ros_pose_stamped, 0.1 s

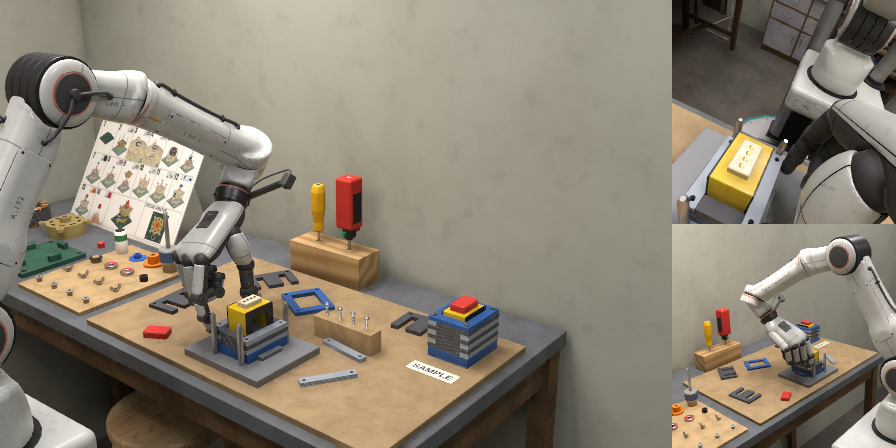R 491 -75 875, -1 -24 -97, -100 5 0, 40, tips 21 24 177, 21 109 178, 9 62 106, -14 57 94, -30 55 85. Base. Camera -415 -1049 1496, 73 59 -33, 62 -78 -2
pose: {position: {x: 0.4913, y: -0.0750, z: 0.8753}, orientation: {x: 0.684, y: -0.719, z: 0.085, w: 0.087}}
gripper: {position: 0.0402}
thumb: {thumb_x: 0.0209, thumb_y: 0.0240, thumb_z: 0.1765}
index: {index_x: 0.0211, index_y: 0.1091, index_z: 0.1782}
middle: {middle_x: 0.0092, middle_y: 0.0618, middle_z: 0.1058}
ring: {ring_x: -0.0140, ring_y: 0.0573, ring_z: 0.0937}
little: {little_x: -0.0303, little_y: 0.0554, little_z: 0.0846}
base: {forward: 0.0000, left: 0.0000, turn_left: 0.000}

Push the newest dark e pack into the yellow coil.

pose: {position: {x: 0.4914, y: -0.0742, z: 0.8754}, orientation: {x: 0.684, y: -0.719, z: 0.085, w: 0.088}}
gripper: {position: 0.0417}
thumb: {thumb_x: 0.0219, thumb_y: 0.0220, thumb_z: 0.1765}
index: {index_x: 0.0211, index_y: 0.1100, index_z: 0.1785}
middle: {middle_x: 0.0092, middle_y: 0.0619, middle_z: 0.1059}
ring: {ring_x: -0.0139, ring_y: 0.0572, ring_z: 0.0935}
little: {little_x: -0.0293, little_y: 0.0551, little_z: 0.0847}
base: {forward: 0.0001, left: 0.0000, turn_left: 0.000}
